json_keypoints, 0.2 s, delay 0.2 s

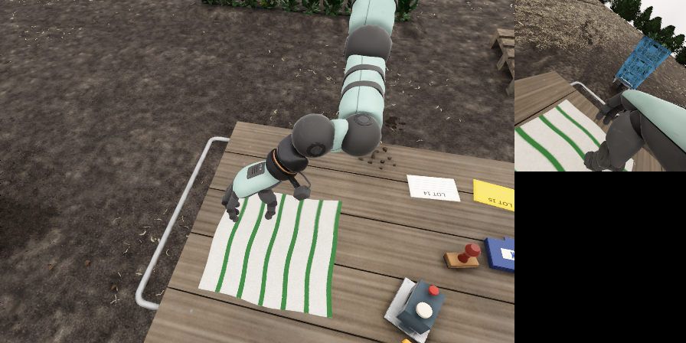R 663 -182 1012, 11 2 -99, 21 -98 0, 56, tips 15 12 124, 24 82 126, 5 83 125, -14 82 122, -36 83 110. Camera 1002 -68 1606, -60 -17 -78, -24 97 -3
{"arm": {"points": [650.5, -184.9, 1131.1, 655.3, -145.3, 1011.7, 671.1, -219.5, 1011.9], "thumb": [14.9, 11.5, 124.5], "index": [23.7, 81.9, 125.8], "middle": [5.0, 82.7, 125.4], "ring": [-13.9, 82.3, 121.8], "little": [-35.5, 82.7, 109.6]}}

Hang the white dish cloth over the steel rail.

{"arm": {"points": [651.1, -184.8, 1097.7, 656.1, -145.3, 978.3, 671.9, -219.4, 978.5], "thumb": [15.0, 11.6, 124.5], "index": [23.7, 81.7, 125.8], "middle": [5.0, 82.5, 125.3], "ring": [-14.3, 82.6, 121.8], "little": [-35.4, 82.5, 109.9]}}
